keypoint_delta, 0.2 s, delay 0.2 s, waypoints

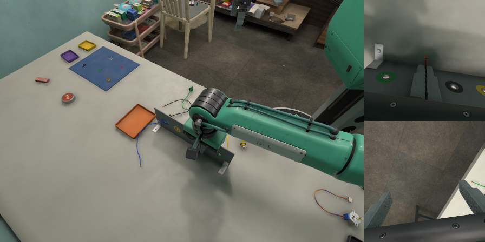R 201 364 716, 0 100 0, -3 0 -100, 110. L 55 537 261, -1 100 1, -82 -1 58, 1. Camera 589, -1 82 57, 100 1 0

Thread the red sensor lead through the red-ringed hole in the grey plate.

R500500500 L463506442504500498497500503
